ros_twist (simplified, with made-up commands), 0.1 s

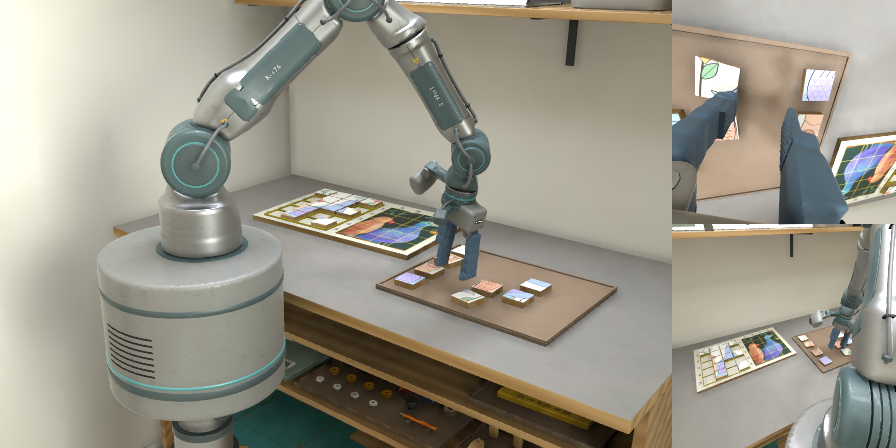R 394 -335 67, 7 21 -98, 30 93 22, 56. Base. Camera -933 -968 652, 78 53 -33, 56 -83 0

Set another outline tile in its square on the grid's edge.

twist: {linear: {x: -0.092, y: -0.135, z: -0.039}, angular: {x: 0.00, y: 0.01, z: -0.06}}
gripper: {position: 0.056}
cmd_vel: {linear: {x: 0.000, y: 0.000}, angular: {z: 0.00}}
